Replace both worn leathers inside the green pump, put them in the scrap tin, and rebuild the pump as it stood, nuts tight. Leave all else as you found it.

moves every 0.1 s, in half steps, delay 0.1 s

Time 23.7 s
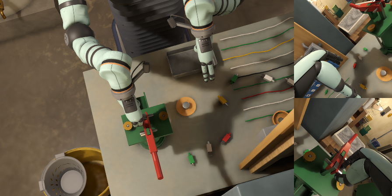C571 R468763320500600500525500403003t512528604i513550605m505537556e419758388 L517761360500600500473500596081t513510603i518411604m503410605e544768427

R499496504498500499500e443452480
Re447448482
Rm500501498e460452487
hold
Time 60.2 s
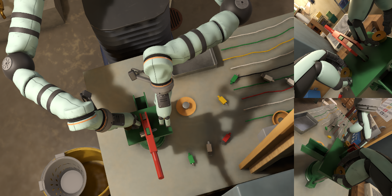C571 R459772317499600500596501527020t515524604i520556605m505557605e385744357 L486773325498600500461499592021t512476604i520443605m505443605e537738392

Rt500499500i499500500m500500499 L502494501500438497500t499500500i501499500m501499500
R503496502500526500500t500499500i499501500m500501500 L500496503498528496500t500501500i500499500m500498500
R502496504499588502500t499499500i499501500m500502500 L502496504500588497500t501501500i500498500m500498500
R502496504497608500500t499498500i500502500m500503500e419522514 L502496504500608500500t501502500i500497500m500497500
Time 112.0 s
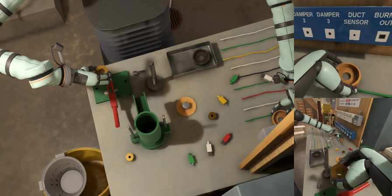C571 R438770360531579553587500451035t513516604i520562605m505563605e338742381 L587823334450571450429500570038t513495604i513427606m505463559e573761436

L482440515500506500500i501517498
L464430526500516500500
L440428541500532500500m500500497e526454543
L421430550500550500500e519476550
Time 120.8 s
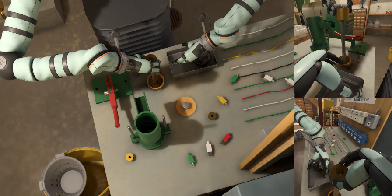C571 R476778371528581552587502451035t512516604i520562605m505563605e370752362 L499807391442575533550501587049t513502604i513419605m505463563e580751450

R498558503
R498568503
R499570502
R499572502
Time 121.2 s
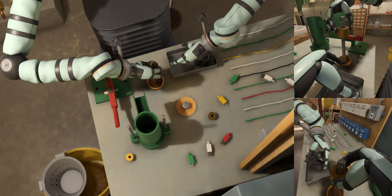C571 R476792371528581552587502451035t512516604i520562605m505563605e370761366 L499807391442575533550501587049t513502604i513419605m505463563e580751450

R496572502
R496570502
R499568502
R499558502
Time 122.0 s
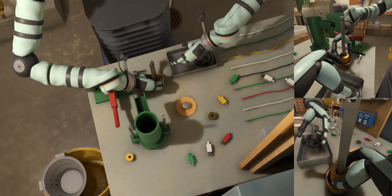C571 R476817371527581552587502451035t512516604i520562605m505563605e372775373 L499807391442575533550501587049t513502604i513419605m505463563e580751450

R497500500
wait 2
R499496502t502518496i499492498m500491497
Rt501506499i499497499m500497499
Rt500499500i500501500m500501500
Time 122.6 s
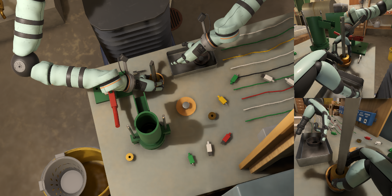C571 R476818371527581551587502451036t512515604i520563605m506563605e371775373 L499807391442575533550501587049t513502604i513419605m505463563e580751450

Rt500499500i500501500m500501500
Rt500499500i500502500m500502500
Rt500498500i500502500m500502500
Rt500494500i500506500m500506500
R499498502t501493500i500506500m500506500
Rt501496500m500504500
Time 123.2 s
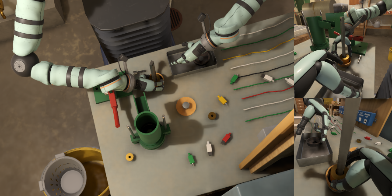C571 R476818371527581551587502451047t512509604i520569605m506568605e371775373 L499807391442575533550501587049t513502604i513419605m505463563e580751450

hold
R499494502m500503500
R497476498
R493454493t500498500i500502500m500504500
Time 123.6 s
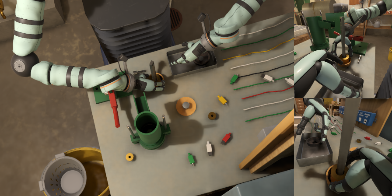C571 R476817371527581551587502451051t513507604i520571605m506571605e371774373 L499807391442575533550501587049t513502604i513419605m505463563e580751450

R490432490498504503500t500493500i500508500m500508500
R486414488495510507500t500487500i500513500m500512500
R481400479488522514500t500484499i500516499m500516500e489438470
R480392466482534522500e498424464
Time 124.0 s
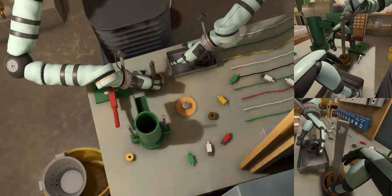C571 R474802368527584547584504445069t513499605i520580605m506580605e368763367 L499807391442575533550501587049t513502604i513419605m505463563e580751450

R485396448479540527500i500506499
R491406430479540527500
R495418416479540527500
R501428408476542527500
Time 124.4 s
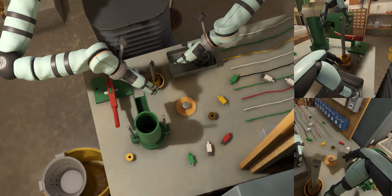C571 R470781354521594526563507423081t513490603i520589604m506590605e373743359 L499807391442575533550501587049t513502604i513419605m505463563e580751450

R506440401476542527500
R508452398477540526500
R510474406481534523500
R508494420485526518500
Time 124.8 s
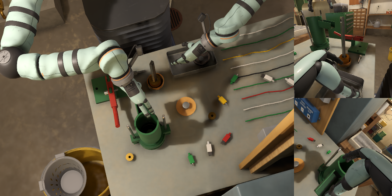C571 R471770332507600506536503407081t513490603i520589604m506590605e386730355 L499807391442575533550501587049t513502604i513419605m505463563e580751450

R504514446489514512500
R502526472494506505500
R500518490
R497504498
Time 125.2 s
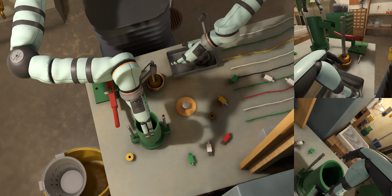C571 R473773321500600500526500403081t513490603i520589604m506590605e392732354 L499807391442575533550501587049t513502604i513419605m505463563e580751450

hold
hold
R499516502
R500532500
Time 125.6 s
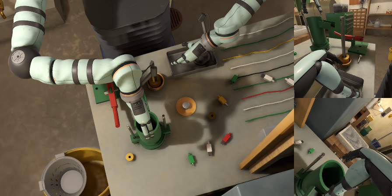C571 R473775321500600500526500404081t513490603i520589604m506590605e392733355 L499806391442575533550501587049t513502604i513419605m505463563e580751450

R499536502
R499530502t500502501i500495501m500497500
R498518503t500504501i500493501m500494500
Rt500504501i500493501
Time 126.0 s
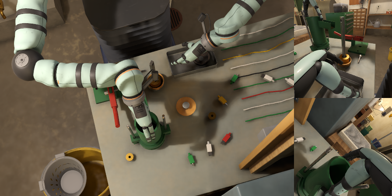C571 R473782321500600500526500404081t513491604i520584605m506586605e392737355 L499807391442575533550501587049t513502604i513419605m505463563e580751450

R497498500t500505501i500495500m500494500
Rt500500501i500501500m500494500
Rm500494500
Rt500507502i500495501m500496501
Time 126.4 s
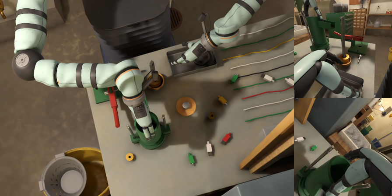C571 R473782321500600500526500404078t513492604i520584605m506581605e392737355 L499807391442575533550501587049t513502604i513419605m505463563e580751450

Rt500508502
Rt500510502i500492500m500495500
Rt500511502i500494500m500493500
Rt500511502i500493500
Rt499511502i499493501m500492500
Rt499512502i499492501
R498494503t499514502m500491499 Lt500497500i500502500
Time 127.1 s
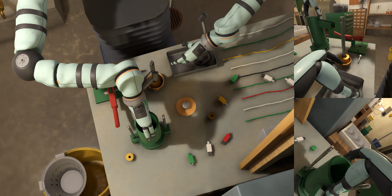C571 R473782321500600500526500404073t513495605i520580605m506580605e392737355 L499807391442575533550501587049t513502604i513419605m505463563e580751450

R498478503 Lt500492500i500508500
R498458503t500516502i499490501m500490499 Lt500488500i500512500
R498438503 Lt500489500i500511500
R497424505t499518502i499489501m500489500 Lt500499500i500501500
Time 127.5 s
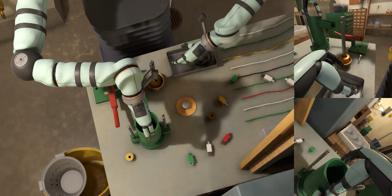C571 R473775321500600500526499403056t513505606i519573606m505573605e392733354 L499807391442575533550501587033t513492605i513430605m505463563e580751450

R498428503t500513499i500493499m500494500 Lt500495500i500505500m500500499
R497432500t500510498i500494499m500495500 L497496498t500501500i500502500
R498444499t500487497i501501499m500497500 L491496491t500497500i500504500
Rt499488499i501498500m500496501 Lt500496500i500503500
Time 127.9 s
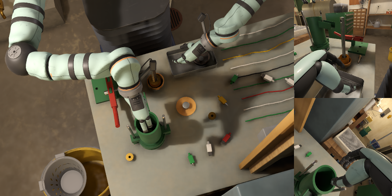C571 R473761321500600500526499404038t513516605i519566605m505567605e392724354 L498806390442575533550501587030t513491605i513433606m505463562e580751449

R496492502t499494499i501495500m500496501 Li500505500
Rt500501499i500495500m500496500 L497496500t500501500i500501500
R498496503i500495500m500495500 Lt500499500
Rt500505500i500495500m500494500 Lt500499500i500499500
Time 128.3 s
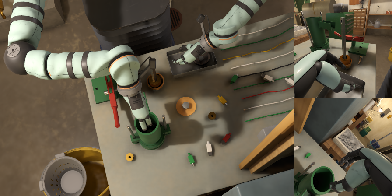C571 R473760321500600500526500404040t513509604i520562605m505562605e392724354 L498806390442575533550501587027t513488605i513435606m505463562e580751448

Rt500506500i500495500
Ri500495500m500495500
Rt500505500i500495500m500494500
Rt500505500i500495500
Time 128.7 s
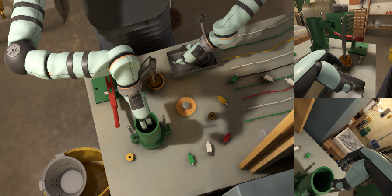C571 R473760321500600500526500404028t513515604i520555605m505555606e392724354 L498806390442575533550501587025t513487605i513435606m505463562e580751448

Rt500505500i500495500m500494500
Rt500505500i500495500m500494500
Rt500505500i500495500m500494500
Rt500505500i500494500m500494500
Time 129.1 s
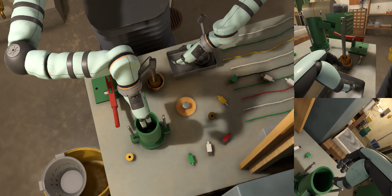C571 R473760321500600500526500404017t513520604i520550606m505549606e392724354 L498806390442575533550501587025t513487605i513435606m505463562e580751448

Rt500505500i500494500m500494500
Rt500505500i500494500m500494500
Rt500505500i500495500
Rt500505500
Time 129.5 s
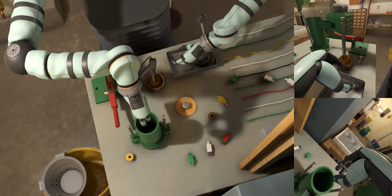C571 R473760321500600500526500404006t513525605i520544606m505542606e392724354 L498806390442575533550501587025t513487605i513435606m505463562e580751448

R496500502t500501500i500507499m500510499
R496508502t500494500i501514500m500516500
R497514500t500488500i501520501m500520500
R499518502t500483500i500521500m500520500
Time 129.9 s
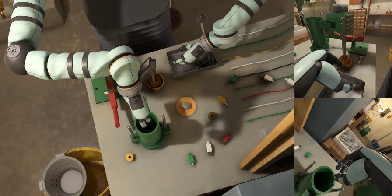C571 R473762321500600500526500404020t513523605i521554606m505555606e392725354 L498806390442575533550501587025t513487605i513435606m505463562e580751448

R498518503t500481500i499520500m500519500
R498516503t500481500i499519499m500519500
R497518500t500481500i499519500m500519500
R497518500t500483498i499514499m500517499
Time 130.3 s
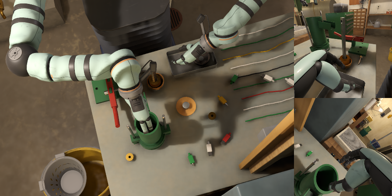C571 R473767321500600500526500404065t513501605i520579606m506578606e392728354 L498806390442575533550501587025t513487605i513435606m505463562e580751448

R496518502i500511498m500511499
R498518503
R499518502i500503499m500502500
R497516500
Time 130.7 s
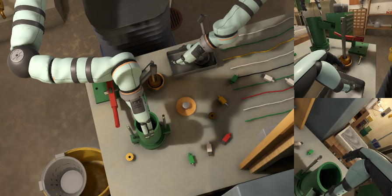C571 R473772321500600500526500404081t513490603i520589604m506589605e392731354 L498806390442575533550501587025t513487605i513435606m505463562e580751448

R496514502
hold
hold
hold
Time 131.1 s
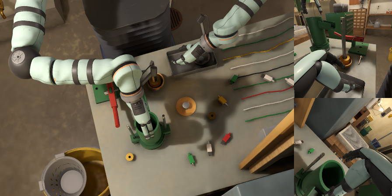C571 R473773321500600500526500404081t513490603i520590604m506590605e392732354 L498806390442575533550501587025t513487605i513435606m505463562e580751448

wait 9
R499516502
R500532500
R499536502
R499530502t500508501i500494501m500497500
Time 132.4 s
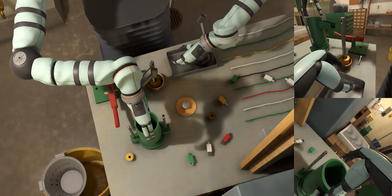C571 R473778321500600500526500404081t513490603i520589604m506590605e392735355 L498806390442575533550501587025t513487605i513435606m505463562e580751448

R499518502t500510501i500492501m500495500
Rt500510501i500492501m500495500
R496498502t500503501i500494500m500495500
Ri500499500m500495500
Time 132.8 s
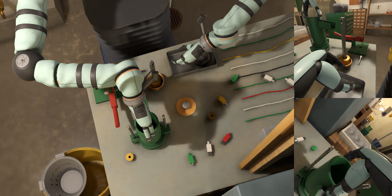C571 R473782321500600500526500404074t513497604i520582605m506585605e392737355 L498806390442575533550501587025t513487605i513435606m505463562e580751448

Rm500495500
R497498500m500495500
Rt500513501i500493501m500495500
Rt501538498i499480501m500483499
Rt503559486i498469498m499472495
Rt504563480i498466496m499468493
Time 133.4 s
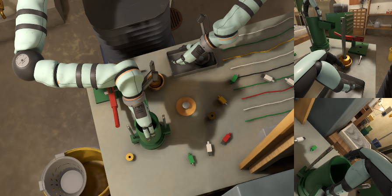C571 R473782321500600500526500404069t514499605i520580605m505580605e392737355 L498806390442575533550501587025t513487605i513435606m505463562e580751448

Rt504563479i497465496
Rm500468493
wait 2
R497478500
R497456500
R497432500501500498500
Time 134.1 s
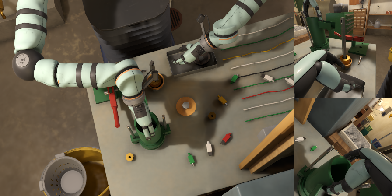C571 R473781321500600500526500403069t514500605i520580605m505581605e392736355 L498806389442575533550501587025t513487605i513435606m505463562e580751448

R499406504
R498400506
R498408506
R499416504
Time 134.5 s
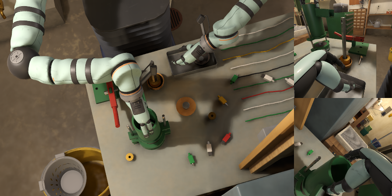C571 R472765321501600500526500403068t513500605i520580605m505581605e392726354 L498806390442575533550501587025t513487605i513435606m505463562e580751449

R499416502 L496498499
R499416502 L483494483500498497500
R498416503 L467488464497496493500
R497416505 L449480440495488482500
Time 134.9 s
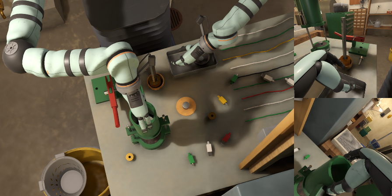C571 R473748321501600500526500403068t513500605i520580605m505581605e393717355 L495805385443576531549500587025t513487605i513435606m505463562e579751443

R495418504 L436474421494480471500e465488397
R495422504 L435468405491476464500e449500391
R492426501 L441468393488472462500
R478438499 L450472384486470461500
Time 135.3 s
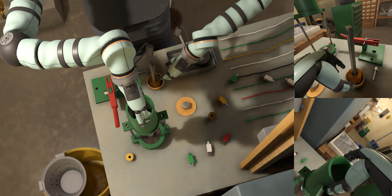C571 R472734320501600500526500403068t513500605i520580605m505581605e394709357 L482801364459589519533495594025t513487605i513435606m505463562e568750420

R460456494 L456476381487470459500
R435474488 L461484382487470459500
R415488482 L464492381487472459500
R403498478 L472506387489476463500
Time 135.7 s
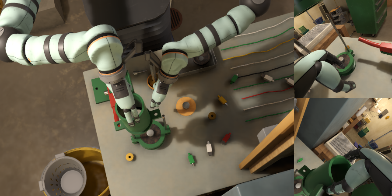C571 R462730318501600500526500403068t513500605i520580605m505581605e383708358 L476799340481598507514496599025t513487605i513435606m505463562e547746399

R400504479 L480520403490478469500
R411504481 L490532437492486480500
R423502485 L499536470495494489500
R444496490 L506522492
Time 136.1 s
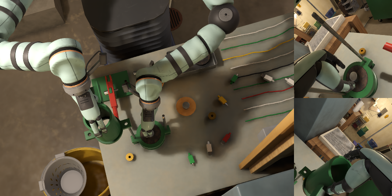C571 R439734311501600500526500404068t512500605i520580605m505581605e367713361 L472806321500600501500499600025t513487605i513435606m505463562e530748391

R462492495t507561479
R483488500
L501498506
L501498506
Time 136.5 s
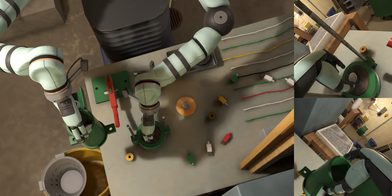C571 R434735310501600500526500404068t514500605i520580605m505581605e363714363 L472807321500600500500500600025t513487605i513435606m505463562e529749391

R501486506
hold
hold
L503494507
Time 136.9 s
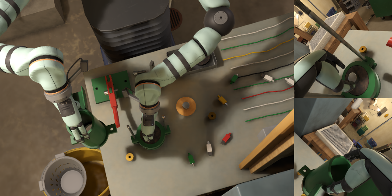C571 R434735310501600500526500403068t515500605i520581605m505581605e363714363 L472807321500600500500500600025t513487605i513435606m505463562e530749391

R504484508 L504494508
R506484509
hold
hold
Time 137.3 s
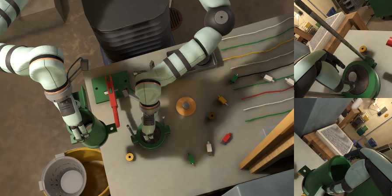C571 R434734311501600500526500403068t515500605i520581605m505581605e363713363 L473807321500600500500500600025t513487605i513435606m505463562e530749392

hold
L502510504497498500500
L502526504t500497500i500503500
L502530504t500495500i500506500
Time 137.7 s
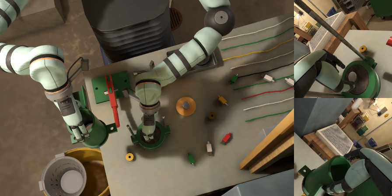C571 R434734310501600500526500403068t515500605i520581605m505581605e363713363 L473809321500600500499500600025t513487605i513435606m505463562e530751392

L502524504t500495500
Rt503561479 L501514506t500495500i500506500e493504500
Lt500495500i500506500
Lt500495500i500506500m500500501
